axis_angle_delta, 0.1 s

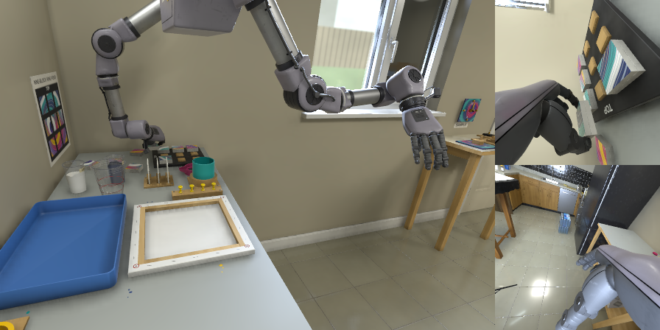R 557 -412 251, 28 -10 -95, -47 -88 -5, 96, tips 15 -12 123, 26 105 124, 5 106 125, -16 106 122, -40 102 103. L -123 425 73, -24 75 -61, -92 -37 -10, 34, tips 14 -13 124, 23 -79 126, 5 -45 63, -12 -43 56, -28 -40 51. Base. Camera -204 -852 474, 39 84 -37, 92 -39 6

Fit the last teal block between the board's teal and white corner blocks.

right position: 0.0 0.0 0.0
left position: 3.7 -1.1 -0.7; rotation: 0.00 -0.06 -1.00 8.0; gripper: 1.9; thumb: 0.2 -1.4 -0.2; index: -0.1 1.5 -0.2; middle: 0.0 0.1 0.1; ring: 0.0 0.0 0.0; little: 0.0 0.1 0.0
base: 0.0 0.0 0.0
